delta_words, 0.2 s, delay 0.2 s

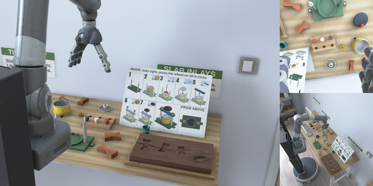R -211 513 1489, 0 100 0, -89 0 45, 152, tips 0 -92 176, 30 90 178, 0 90 178, -30 90 178. Base. Camera 833, 1 40 92, 100 -3 0

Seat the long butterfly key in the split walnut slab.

R right 6 down 13 near 16 cw 1 close 20t500514500i500485499m500485499r500485499 B500500500
